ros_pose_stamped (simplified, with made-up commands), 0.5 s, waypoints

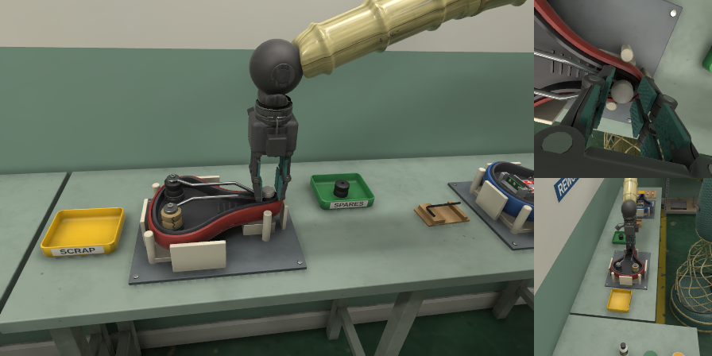R 628 189 104, -1 0 -100, -14 -99 0, 32. Camera 87 383 511, 78 -27 -56, -30 -95 5
pose: {position: {x: 0.6282, y: 0.1885, z: 0.1036}, orientation: {x: 0.997, y: -0.071, z: -0.005, w: 0.000}}
gripper: {position: 0.0320}

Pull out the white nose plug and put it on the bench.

pose: {position: {x: 0.6278, y: 0.1895, z: 0.1014}, orientation: {x: 0.997, y: -0.071, z: -0.008, w: 0.000}}
gripper: {position: 0.0009}
